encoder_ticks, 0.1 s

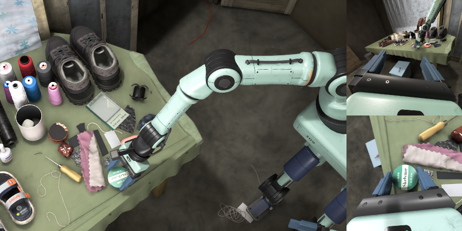R joints 37 65 9 70 136 0 7, 501 -435 35, 55 -6 -84, -11 -99 0, 66. L joints 20 53 -5 136 105 80 -52, 291 51 239, 57 -82 -7, -76 -49 -43, 94. Torso joints 292. Camera 837 -2 1763, -32 -25 -91, -75 66 8
2468,2783,2145,2841,3591,2051,2129,66,2278,2653,1995,3592,3242,2957,1462,94,292

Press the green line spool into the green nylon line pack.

2464,2716,2121,2896,3614,2049,2163,56,2278,2653,1995,3592,3242,2957,1462,94,292
